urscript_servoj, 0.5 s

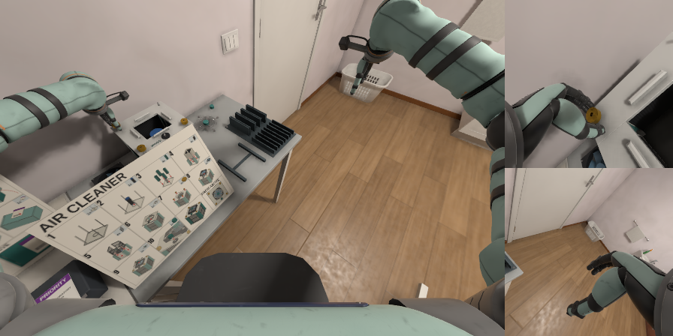R joints 79 59 -55 78 90 -108 99, 620 -321 325, -3 0 -100, 84 -54 -3, 69, tips 12 -2 104, 18 80 105, 3 80 105. L joints 68 71 -72 70 79 -77 98, 593 500 188, 0 -1 -100, -63 -77 1, 34, tips 13 -16 105, 18 -63 106, 4 -63 106. Torso joints 307. Base. Head 0 52. Camera 102 1 621, 57 0 -82, 0 -100 0
servoj([1.3771, 1.0304, -0.9580, 1.3696, 1.5655, -1.8783, 1.7297]) # right
rq_move(38) # right
set_thumb([0.012, -0.002, 0.104]) # right
set_index([0.018, 0.080, 0.105]) # right
set_middle([0.003, 0.080, 0.105]) # right
servoj([1.1911, 1.2315, -1.2525, 1.2234, 1.3805, -1.3356, 1.7048]) # left
rq_move(146) # left
set_thumb([0.013, -0.016, 0.105]) # left
set_index([0.018, -0.063, 0.106]) # left
set_middle([0.004, -0.063, 0.106]) # left
set_torso([0.307])
set_base([0.000, 0.000, 0.0000])
set_head([-0.0008, 0.8994])

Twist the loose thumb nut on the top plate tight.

servoj([1.3777, 1.0330, -0.9573, 1.3736, 1.5678, -1.8806, 1.7321]) # right
servoj([1.3463, 0.8949, -1.3401, 0.6979, 1.6476, -1.9027, 2.4537]) # left
rq_move(147) # left
set_head([-0.0012, 0.8975])
